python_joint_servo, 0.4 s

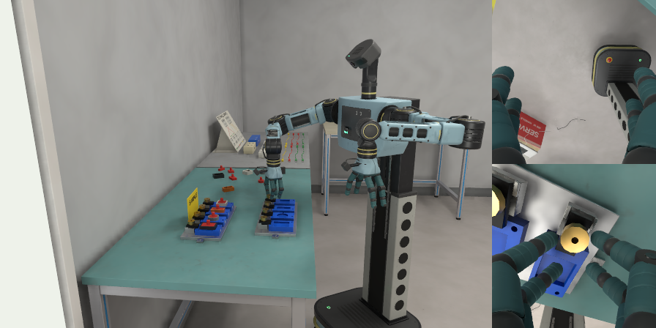R joints 72 36 -88 100 74 -84 160, 453 -110 60, 0 0 -100, -9 -100 0, 30, tips 18 -23 131, 19 24 131, -19 20 130, -19 -20 130. L joints 88 92 -83 119 -88 94 -63, 373 400 199, 0 0 -100, 0 -100 0, 112, tips 19 66 131, 19 -66 131, -19 -66 131, -19 66 131. Torso joints 767. Base. Camera 1151 1348 621, -35 -90 -25, -93 37 -3
right.servo_j([1.249, 0.621, -1.534, 1.741, 1.284, -1.464, 2.796])
right.gripper.move(0.030)
right.move_thumb(0.018, -0.023, 0.131)
right.move_index(0.019, 0.024, 0.131)
right.move_middle(-0.019, 0.020, 0.130)
right.move_ring(-0.019, -0.020, 0.130)
left.servo_j([1.536, 1.611, -1.455, 2.080, -1.530, 1.641, -1.099])
left.gripper.move(0.112)
left.move_thumb(0.019, 0.066, 0.131)
left.move_index(0.019, -0.066, 0.131)
left.move_middle(-0.019, -0.066, 0.131)
left.move_ring(-0.019, 0.066, 0.131)
torso.move(0.767)
base.move(0.000, 0.000, 0.000)

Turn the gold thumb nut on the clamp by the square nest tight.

right.servo_j([1.313, 0.658, -1.598, 1.726, 1.338, -1.420, 1.736])
right.gripper.move(0.031)
right.move_middle(-0.019, 0.023, 0.131)
right.move_ring(-0.019, -0.022, 0.130)
